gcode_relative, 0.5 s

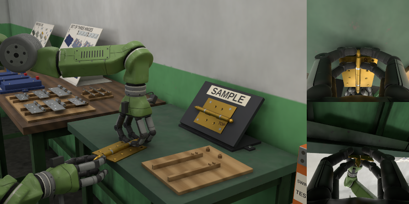R 359 -95 -11, 95 30 -7, -31 93 -22, 17, tips 18 -17 147, 18 17 147, -18 17 146, -18 -18 147. L 498 -45 1, -4 -1 -100, 29 -96 0, 5, tips 19 11 130, 18 -10 130, -18 -10 130, -18 13 130. Base. Camera 25 -913 415, 50 82 -28, 85 -53 0

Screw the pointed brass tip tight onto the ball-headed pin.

T1 G91 G1 X-0.6 Y0.9 Z0.6 A-0.7 B-0.1 C-0.3 S9.4
T1 M100 (thumb) 0.0 5.1 0.0
T1 M100 (index) 0.0 -5.2 0.0
T1 M100 (middle) 0.0 -2.9 -0.5
T1 M100 (ring) 0.0 3.5 -0.2
T2 G91 G1 X0.0 Y0.0 Z0.0 A0.0 B0.0 C0.0 S0.0
